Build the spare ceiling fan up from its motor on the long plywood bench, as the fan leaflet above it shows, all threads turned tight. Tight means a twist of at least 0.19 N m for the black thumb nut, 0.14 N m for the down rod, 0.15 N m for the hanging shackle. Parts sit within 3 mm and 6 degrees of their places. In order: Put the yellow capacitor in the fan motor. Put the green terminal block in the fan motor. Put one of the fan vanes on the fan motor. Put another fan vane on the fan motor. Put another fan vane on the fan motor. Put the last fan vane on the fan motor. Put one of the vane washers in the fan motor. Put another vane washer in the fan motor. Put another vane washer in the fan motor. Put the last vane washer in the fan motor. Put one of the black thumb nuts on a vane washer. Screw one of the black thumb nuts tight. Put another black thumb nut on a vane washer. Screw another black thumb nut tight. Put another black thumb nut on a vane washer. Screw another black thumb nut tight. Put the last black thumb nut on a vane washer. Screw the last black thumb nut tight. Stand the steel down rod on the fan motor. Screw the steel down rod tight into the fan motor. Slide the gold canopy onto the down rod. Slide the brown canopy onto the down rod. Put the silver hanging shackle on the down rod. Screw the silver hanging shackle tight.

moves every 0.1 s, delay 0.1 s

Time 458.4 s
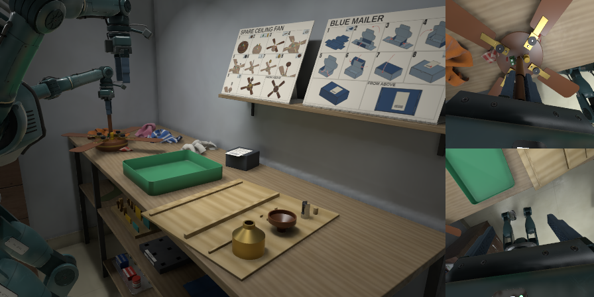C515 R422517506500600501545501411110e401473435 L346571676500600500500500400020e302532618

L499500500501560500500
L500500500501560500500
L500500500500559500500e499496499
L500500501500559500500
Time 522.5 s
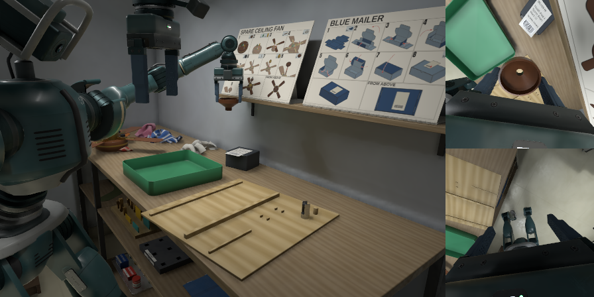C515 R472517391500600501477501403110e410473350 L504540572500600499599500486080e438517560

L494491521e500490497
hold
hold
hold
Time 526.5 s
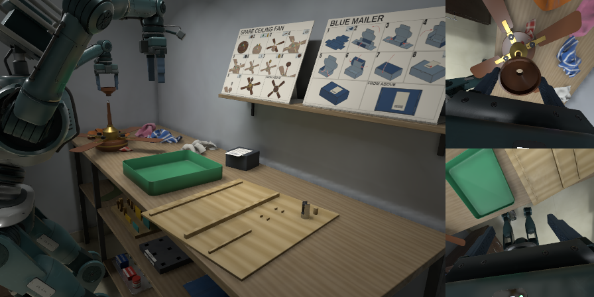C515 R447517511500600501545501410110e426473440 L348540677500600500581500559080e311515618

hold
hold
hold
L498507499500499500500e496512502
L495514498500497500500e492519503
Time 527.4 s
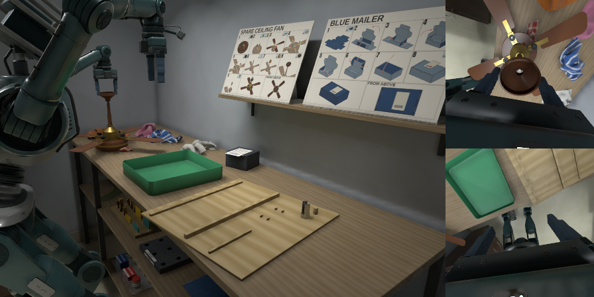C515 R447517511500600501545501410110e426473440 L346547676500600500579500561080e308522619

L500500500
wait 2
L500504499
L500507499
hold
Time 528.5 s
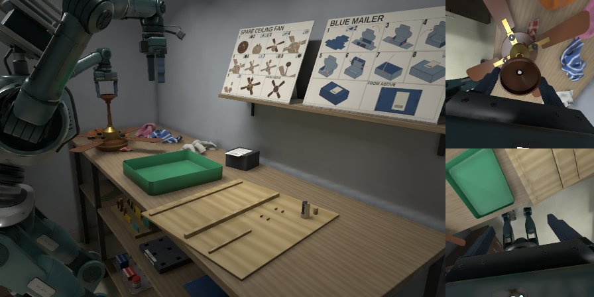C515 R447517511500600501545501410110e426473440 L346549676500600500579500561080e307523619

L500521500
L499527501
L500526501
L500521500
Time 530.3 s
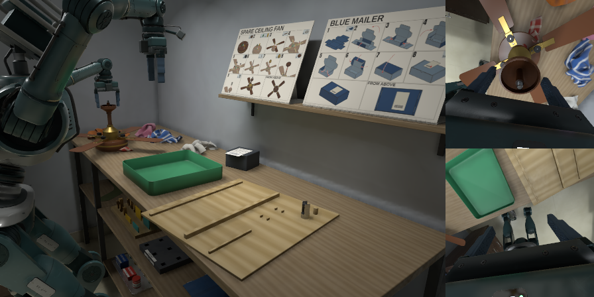C515 R447517511500600501545501410110e426473440 L346559676500600500579500561095e305528619

L500473499
L500485500
L500497500
L500503500
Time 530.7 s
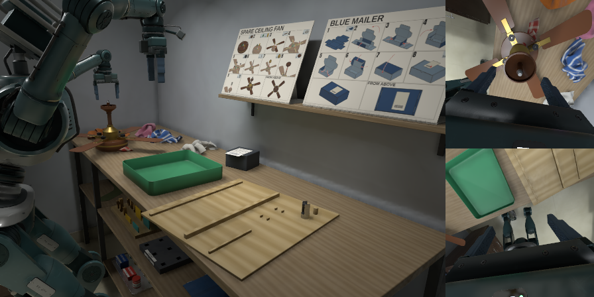C515 R447517511500600501545501410110e426473440 L346551676500600500579500561095e307525619

hold
hold
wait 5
B500499499
B502496497
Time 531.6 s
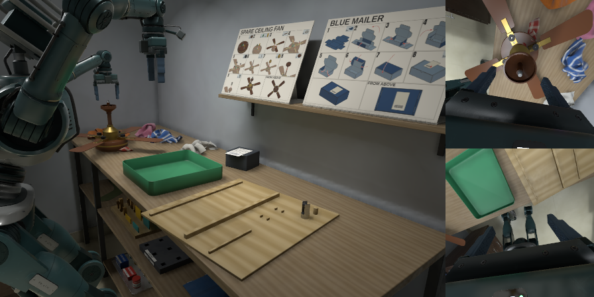C515 R447517511500600501545501410110e426473440 L346552676500600500580500561095e307525619

B503491494
B505486490
B506482486
B508478483
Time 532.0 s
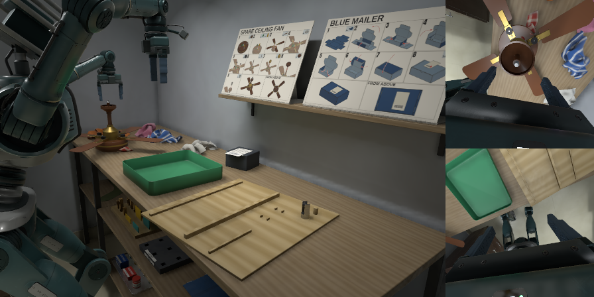C515 R451517506500600501543501410110e428473436 L354552672500600500581500559095e311525617

B509474481
B511470479
B512467477
B512465475
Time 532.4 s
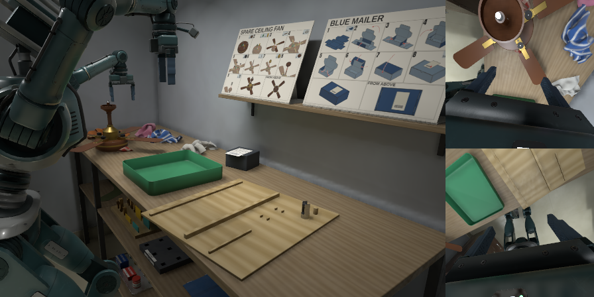C515 R462517488500600501536501407110e434473419 L376552661500600500585500553095e331525608

B512464473
B513463472
B513462471
B513461472
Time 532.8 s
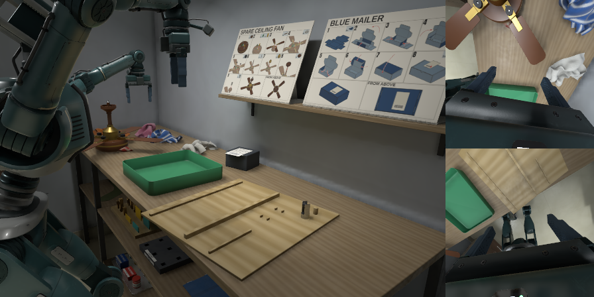C515 R472517470500600501530501404110e439473405 L399552648500600500588500547095e347525600

B513461472
B513463473
B512465474
B512467475
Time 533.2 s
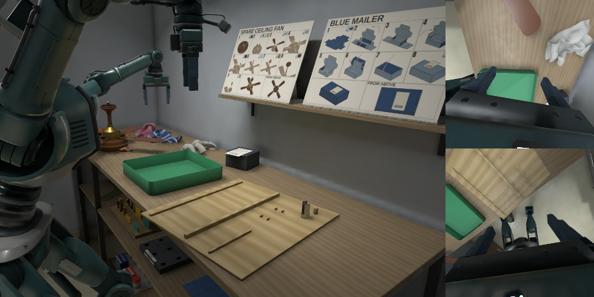C515 R482517447500600501522501402110e443473385 L424552631500600500592500540095e369525587

B511469477
B510472480
B508476483
B507480485
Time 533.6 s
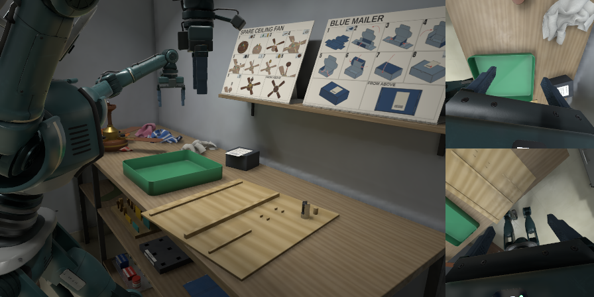C515 R489517426500600501515501401110e447473366 L444552614500600500594500533095e388525573

B505485488
B504489492
B502494496
B502497498
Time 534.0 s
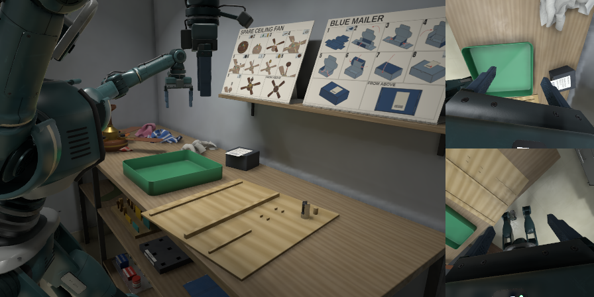C515 R491517419500600501512501401110e447473359 L451552608500600500595500531095e394525568

B503496496
B507491492
B512485486
B517480481
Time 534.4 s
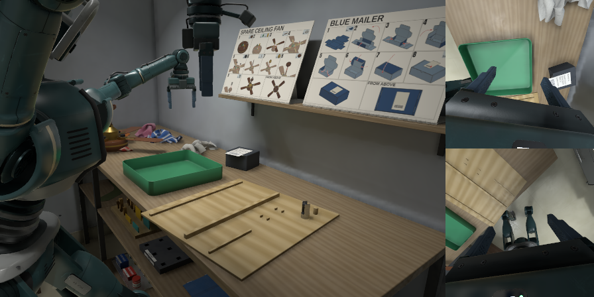C515 R492516416500600501511501401110e448473357 L455552605500600500596500529095e397525566

B521475477
B523471474
B525468470
B528465468
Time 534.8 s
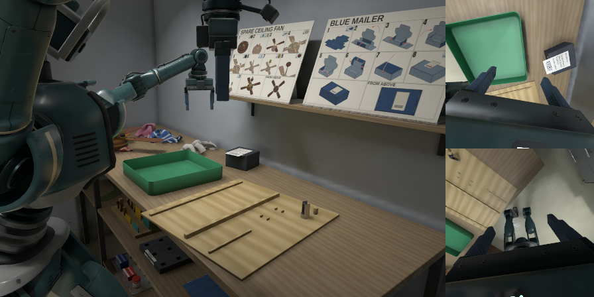C515 R501517398500600501503501400110e452473344 L478552590500600500597500522095e415525556

B530463466
B530462465
B530462464
B529462465
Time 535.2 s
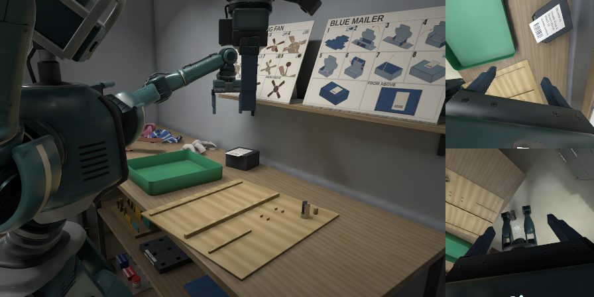C515 R511517372500600501493501400110e457473324 L508552565500600500599500512095e441525539

B528463467
B527466469
B525469471
B522473475
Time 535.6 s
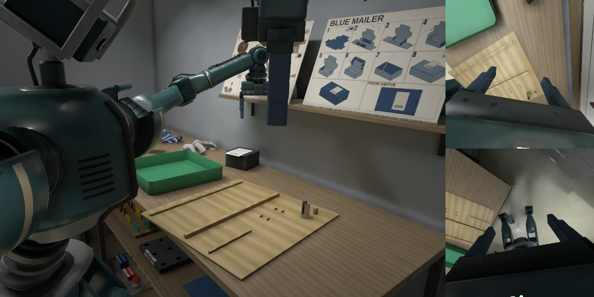C515 R519517343500600501482501402110e459473299 L536552536500600500600500501095e470525514

B518477479
B515482483
B511487488
B506493493
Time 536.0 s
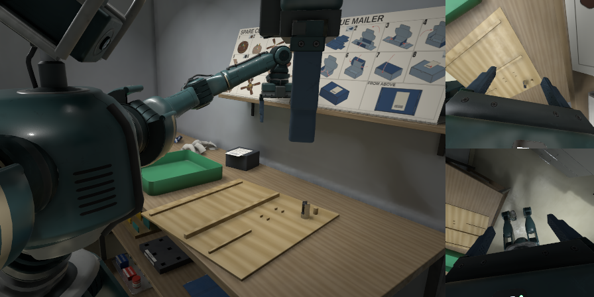C515 R521517330500600501478501403110e460473289 L548552521500600500600500497095e480525504

L500501501
hold
hold
hold
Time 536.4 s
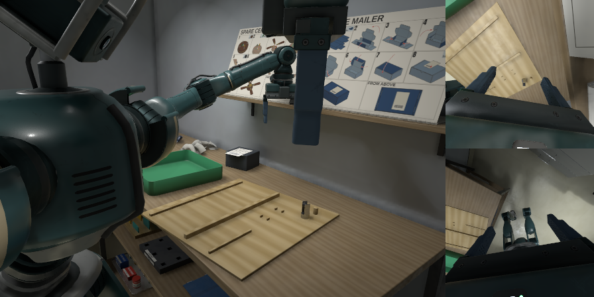C515 R521517328500600501477501403110e460473287 L549552519500600500600500496095e482525501

hold
hold
L490512490500507500460
L481523481500513500460
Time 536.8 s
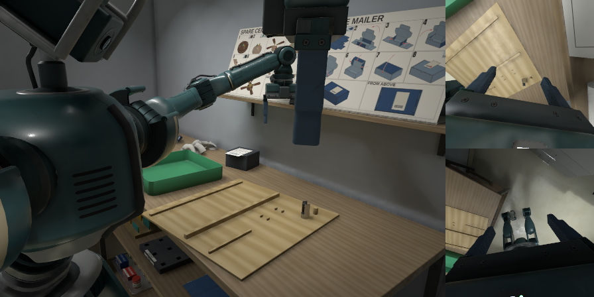C515 R521517328500600501477501403110e460473287 L548554518500600500600500492091e481528502

L478527478500514500460
L480524479500514500460
L481522480500513500460e479522505
L478525478500515500460e476521504
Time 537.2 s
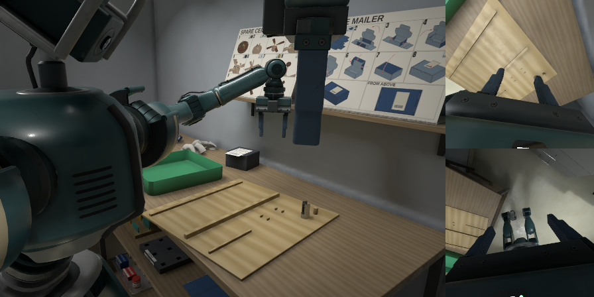C515 R521517328500600501477501403110e460473287 L539565508500600500596500472055e471541505

L472533472500519500466e467520504
L468541467500522500500e461516503
L468544466500522501500e460507502
L471545470499520501500e462502501
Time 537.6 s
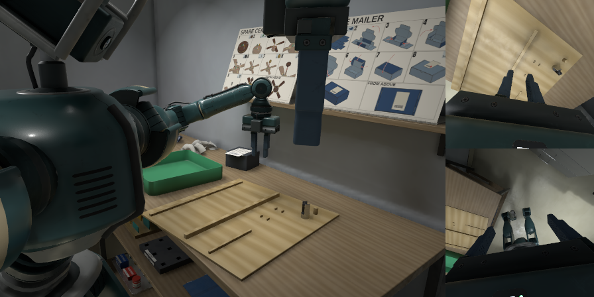C515 R521517328500600501477501403110e460473287 L526581496500600501584500445021e456547507

L476544475499517500500e469502499
L482542481499513500500e477505498
L487543485499510500500e484504498
L490543490500507500500e490504498
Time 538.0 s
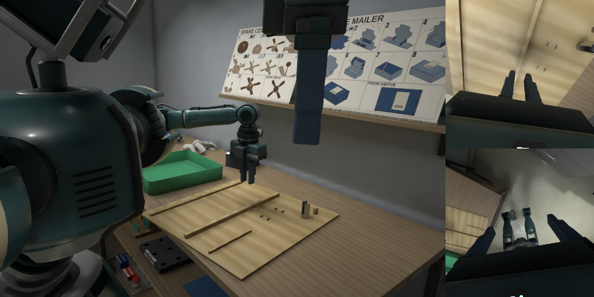C515 R521517328500600501477501403110e460473287 L518597487500600500572500430021e447548506

L494538494500504500500
L497529497
L499515499
L500504500500500500500
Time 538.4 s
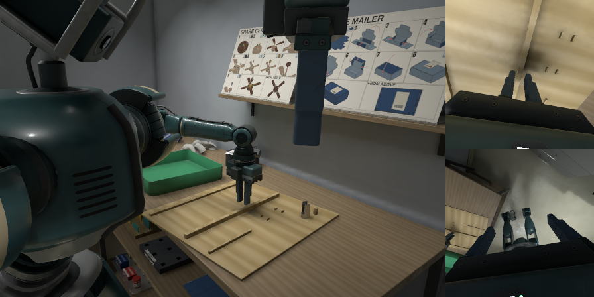C515 R521517328500600501477501403110e460473287 L516611485500600500568500427021e444548506

hold
hold
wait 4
L496504495
L491509491
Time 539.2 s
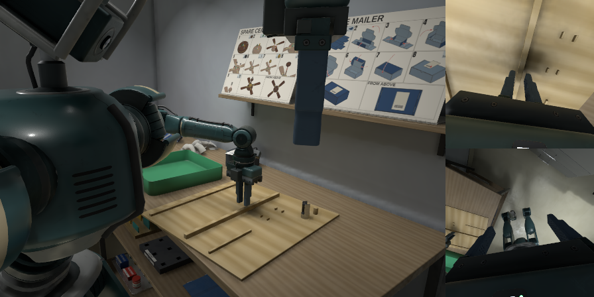C515 R521517328500600501477501403110e460473287 L515612484500600500568500427021e444548506

L493513493
L497515498
L500510500
Le501504499
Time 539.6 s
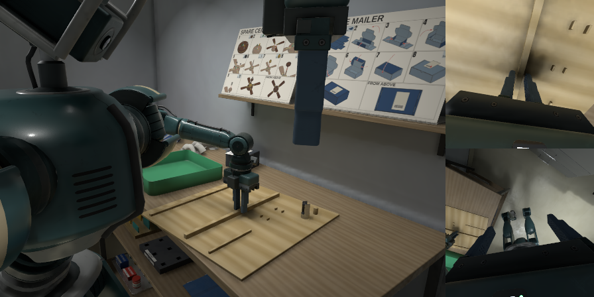C515 R521517328500600501477501403110e460473287 L513617483500600500568500427021e444548506

L500500500
hold
hold
L500500500500500500480
hold
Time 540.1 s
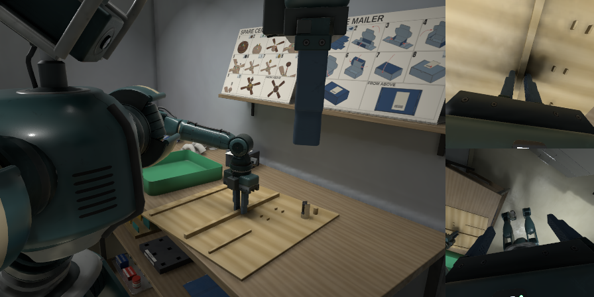C515 R521517328500600501477501403110e460473287 L514617483500600500568500427020e444549506

hold
hold
L500500500500500500500
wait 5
L511500492
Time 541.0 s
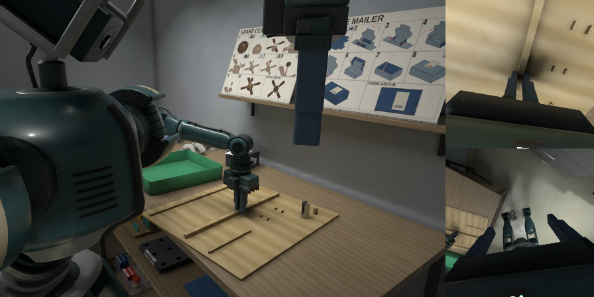C515 R521517328500600501477501403110e460473287 L514617482500600500568500427012e444549506

L522500485
L530500480
L531500479
L531500478
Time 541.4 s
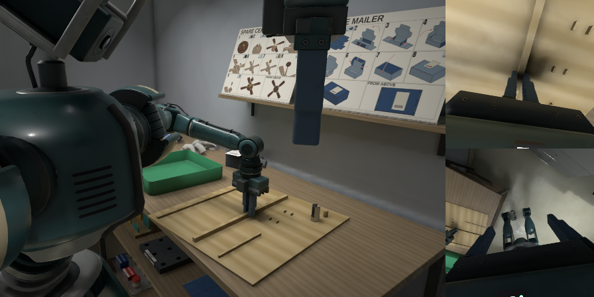C515 R521517328500600501477501403110e460473287 L523617476499600500568501427012e458544507

L531500478
L531500478
L530500478
L529499479
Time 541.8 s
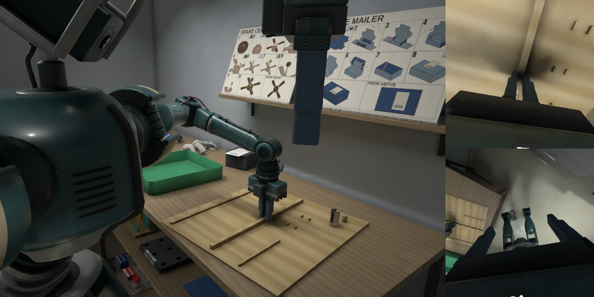C515 R521517328500600501477501403110e460473287 L535617468499600500569501427012e475538504

L526499482
L517499488
hold
L503499498
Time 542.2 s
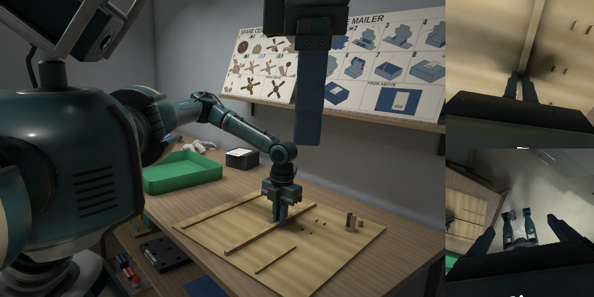C515 R521517328500600501477501403110e460473287 L541617463499600500569501427012e483536502

hold
L501499499499500499512
hold
hold
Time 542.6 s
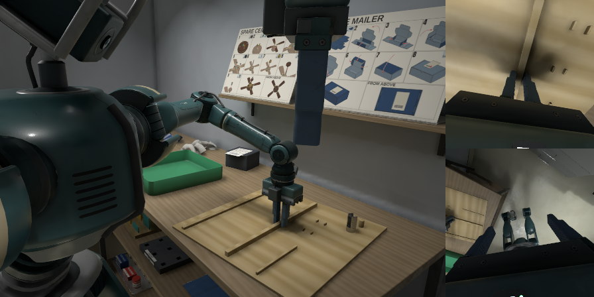C515 R521517328500600501477501403110e460473287 L542617463500600500569500427024e483536502

hold
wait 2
L501484501
L502468500500497500500
L508457499500487500500
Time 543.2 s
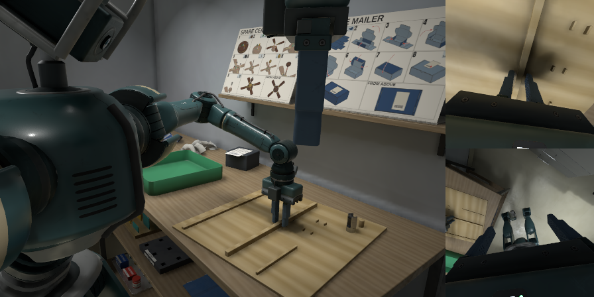C515 R521517328500600501477501403110e460473287 L542612463501600499569499427024e481536502

L516456498500475501516
L525462496500464501500
L530472495500456500500
L533481495500452500500
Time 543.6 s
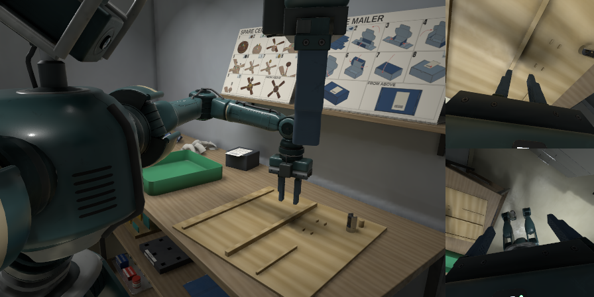C515 R521517328500600501477501403110e460473287 L548597462500600500589500454037e485533501

L533488495499450500500
L534494494499450500500
L534498494499450500500
L534500494500450500500
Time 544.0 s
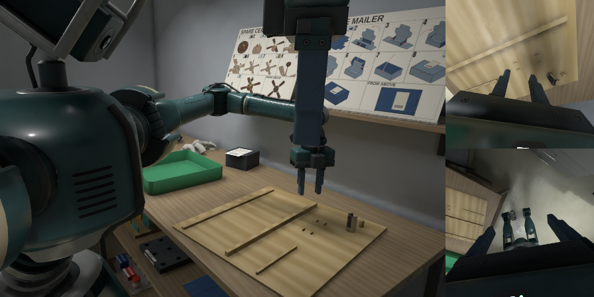C515 R521517328500600501477501403110e460473287 L565591460500600500595500533040e500528492

L534501495500450500500e527494477
L534504495500450500500e526494475
L534506495500450499500e526499474
L532511495500451500500e525502472
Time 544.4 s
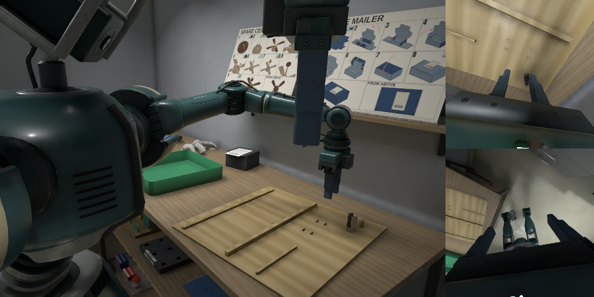C515 R521517328500600501477501403110e460473287 L579592458499600500548500588040e511527481

L530516495500455500500
L523521496500466499500
L514523497500479499500
L506515500500491499500
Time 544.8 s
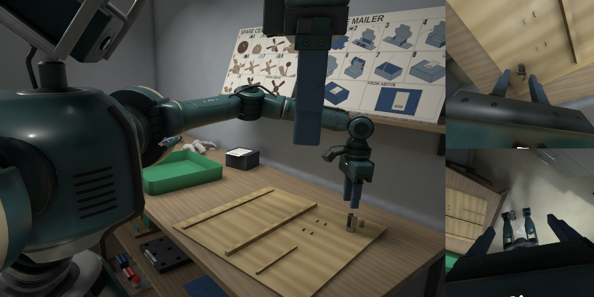C515 R521517328500600501477501403110e460473287 L590598456500600500496500600040e518529473

hold
L500500500500500500500
hold
hold
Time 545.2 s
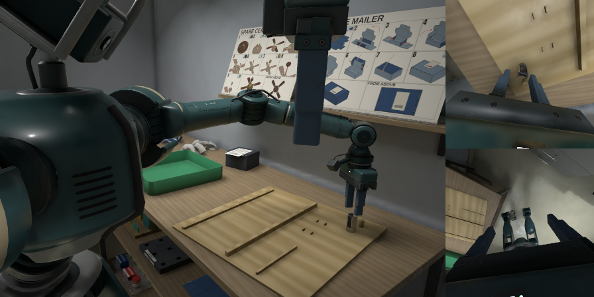C515 R521517328500600501477501403110e460473287 L591602456500600500487500599040e520531471

L502511504500499500500
L503522508500498500500
L502529506
L501529502
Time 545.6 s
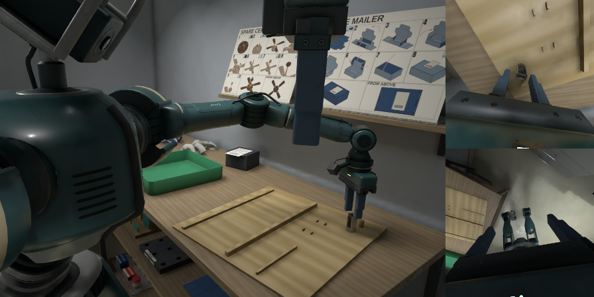C515 R521517328500600501477501403110e460473287 L592608458500600500486500599040e521535469

L500524500
L500518500
L500509500
L501503500
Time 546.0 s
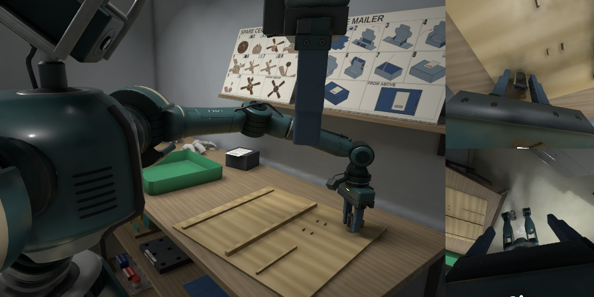C515 R521517328500600501477501403110e460473287 L592617458500600500486500599040e521539468

hold
L500500500500499500460
hold
hold
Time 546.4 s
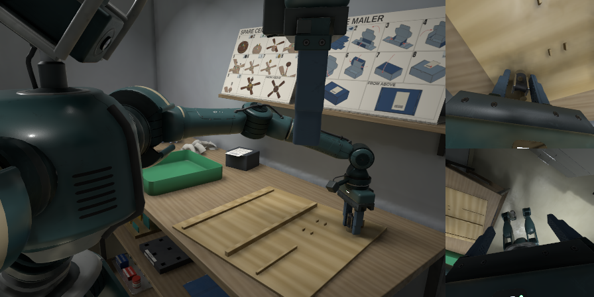C515 R521517328500600501477501403110e460473287 L592617458500600500485500599033e522540468

hold
hold
hold
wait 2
L499482501e498487505
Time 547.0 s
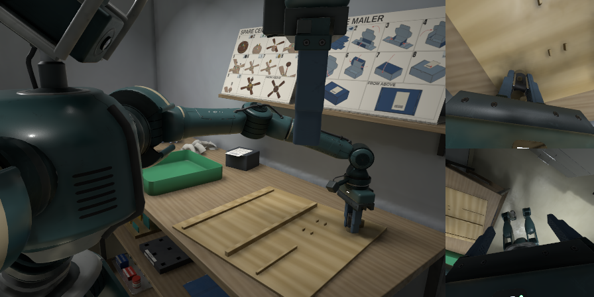C515 R521517328500600501477501403110e460473287 L592617458500600500485500599025e522540468

L498462502500498500500e495478509
L496448507500493500500e490474514
L491445513500487500500e488476518
L487445519500480500500e482474521
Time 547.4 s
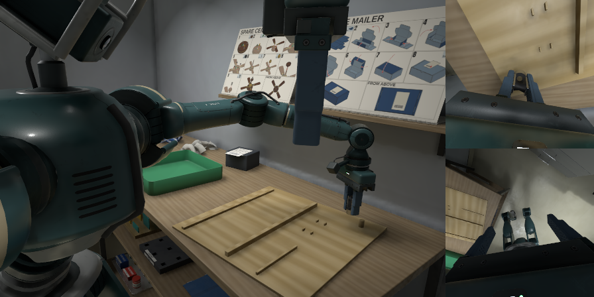C515 R521517328500600501477501403110e460473287 L590598461500600500475500597025e518529474

L482448526500474500500
L477451533499466501500
L473455539499459501500
L471458543500455501500
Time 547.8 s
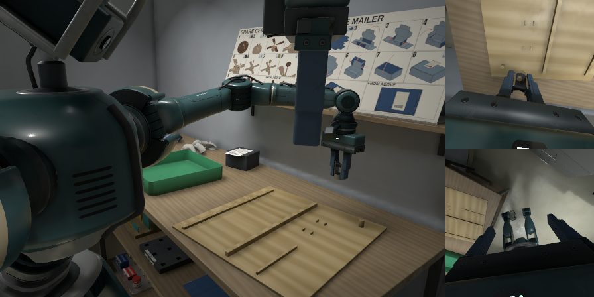C515 R521517328500600501477501403110e460473287 L581577474500600499433501574025e507522485

L469460544500453500500
L468462545500451500500e472494521
L468462546500451501500
L468462546500451501500
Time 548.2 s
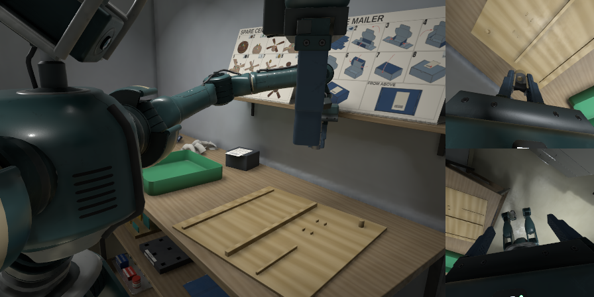C515 R521517328500600501477501403110e460473287 L570563490501600499402501522025e497521492

L468462546500451501500
L468462546500451501500
L469463544500453501500
L474469536500461500500
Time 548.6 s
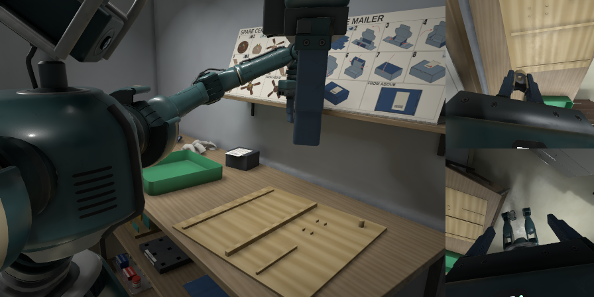C515 R521517328500600501477501403110e460473287 L556547510500600499412500453025e489521497

L481477527501471500500
L490486515501484501500
hold
L500500501
